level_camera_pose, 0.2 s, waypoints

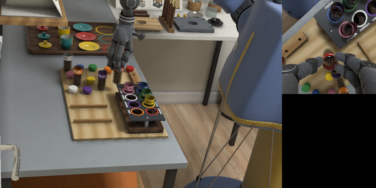R 25 826 1667, -3 100 -6, -49 -7 -87, 25, tips 0 -24 176, 15 23 178, -15 24 178. Base. Camera 960, 7 49 87, 99 -13 0
R506707667497600494451493413025t500500500i500500500m500500500 B500500500

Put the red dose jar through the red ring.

R510695661497600494450493413011t500513496i500491497m500490497
